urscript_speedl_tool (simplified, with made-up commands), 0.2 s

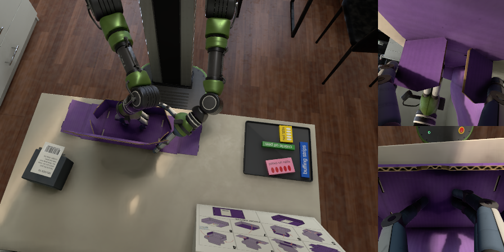R -194 1015 440, 0 100 0, 100 0 -8, 45, tips 0 -34 145, 12 29 146, -12 28 146. L -101 987 419, -86 48 15, -10 13 -99, 126, tips 0 99 131, 12 -86 141, -12 -84 140. Base. Camera 1034, 2 92 39, 100 -2 0

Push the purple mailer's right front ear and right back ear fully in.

right: speedl(in_tool([0.000, 0.000, 0.000, 0.00, 0.00, 0.00]), a=5)
right: rq_move(165)
right: set_thumb([0.000, 0.000, 0.000])
right: set_index([0.000, 0.000, 0.000])
right: set_middle([0.000, 0.000, 0.000])
left: speedl(in_tool([-0.007, -0.003, 0.005, 0.08, 0.02, 0.04]), a=5)
left: rq_move(0)
left: set_thumb([0.000, 0.000, 0.000])
left: set_index([0.000, 0.000, 0.000])
left: set_middle([0.000, 0.000, 0.000])
set_base([0.000, 0.000, 0.00])
